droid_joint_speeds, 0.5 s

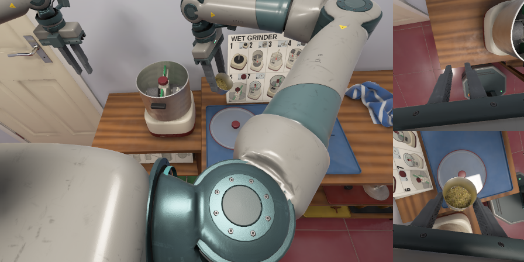R joints 92 39 -93 106 -91 102 0, 576 -249 253, -7 -24 -97, -92 39 -3, 68. L joints 93 43 -88 99 -88 94 -123, 623 246 286, 0 0 -100, 0 -100 0, 29. Torso joints 793. Base. Camera 26 -210 767, 55 6 -83, 1 -100 -6

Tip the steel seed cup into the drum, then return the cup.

[-0.01, -0.43, 0.08, -0.43, 0.04, -0.17, 0.08, 0.55, 0.00, 0.00, 0.00, 0.00, 0.00, 0.00, 0.00, 0.78, -0.002, 0.000, 0.000, 0.000]
